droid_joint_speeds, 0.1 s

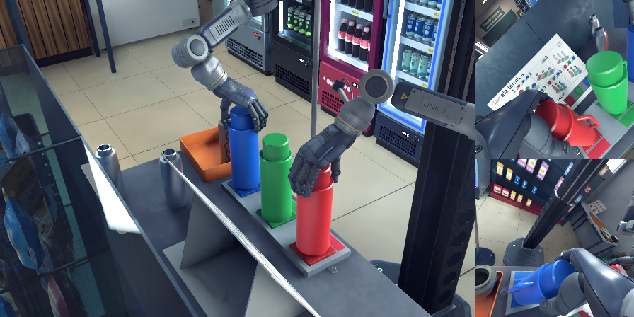R joints 31 72 -91 54 106 -101 -126, 473 -190 215, 1 0 -100, -87 49 0, 69, tips 16 5 125, 22 89 125, 4 89 125, -12 81 122, -27 84 109. L joints 55 40 -94 111 16 -76 43, 455 111 215, 0 0 -100, -99 16 0, 69, tips 16 -5 125, 21 -89 125, 4 -89 125, -12 -83 121, -28 -84 109. Torso joints 797. Base. Camera 955 801 844, -35 -75 -55, -89 45 -6

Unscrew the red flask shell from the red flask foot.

[-0.03, -0.02, 0.00, -0.04, -0.01, 0.01, -0.02, 0.44, 0.000, 0.010, 0.000, 0.000, -0.010, 0.000, 0.000, 0.000, 0.000, 0.000, 0.000, 0.000, 0.000, 0.000, 0.000, -0.44, -0.32, 0.26, -0.04, -0.71, -0.68, 0.85, 0.44, 0.000, -0.020, 0.000, 0.000, 0.000, 0.000, 0.000, 0.010, 0.000, 0.000, 0.000, 0.000, 0.000, 0.000, 0.000, 0.000, 0.000, 0.000, 0.00]
